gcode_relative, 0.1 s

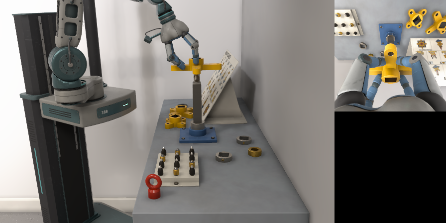R 412 193 291, 32 21 -92, 16 95 27, 56, tips 0 -27 156, 30 0 157, 0 48 157, -44 0 157. Base. Camera 1111 -841 482, -59 76 -29, 80 60 -4

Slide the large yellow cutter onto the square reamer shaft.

G91 G1 X0.5 Y0.2 Z-12.4 A0.0 B0.0 C0.0 S40.8
